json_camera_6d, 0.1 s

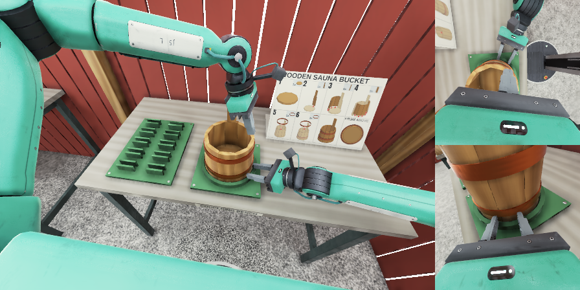R 134 97 635, -73 -5 68, 56 -61 56, 44. L 97 -44 496, 31 74 59, -37 67 -65, 0. Base. Camera 1389, 0 -67 -74
{"right": {"position": [0.134, 0.097, 0.635], "rotation": [-0.383, -0.794, -0.472, 0.563, -0.606, 0.562], "gripper": 0.044}, "left": {"position": [0.097, -0.044, 0.496], "rotation": [0.875, 0.017, -0.484, -0.370, 0.668, -0.646], "gripper": 0.000}, "base": [0.000, 0.000, 0.000]}

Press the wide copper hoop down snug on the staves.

{"right": {"position": [0.133, 0.097, 0.635], "rotation": [-0.384, -0.794, -0.472, 0.563, -0.606, 0.562], "gripper": 0.044}, "left": {"position": [0.100, -0.028, 0.508], "rotation": [0.875, 0.021, -0.484, -0.374, 0.664, -0.648], "gripper": 0.000}, "base": [0.000, 0.000, 0.000]}
